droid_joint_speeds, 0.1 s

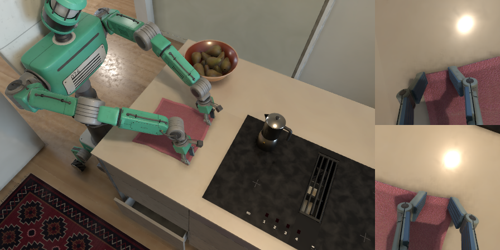R joints 104 -3 37 42 -47 -54 30, 743 -115 11, 30 1 -95, 4 -100 0, 38. L joints 110 -15 0 46 1 -47 17, 737 126 12, 30 1 -95, 4 -100 1, 38. Torso joints 324. Base. Camera 1013 -640 1166, -26 49 -83, 88 47 0

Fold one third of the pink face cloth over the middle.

[-0.02, -0.02, 0.00, -0.06, 0.01, -0.04, -0.03, 0.67, 0.01, -0.01, 0.00, 0.03, 0.00, 0.03, 0.01, 0.67, -0.001, 0.000, 0.000, 0.00]
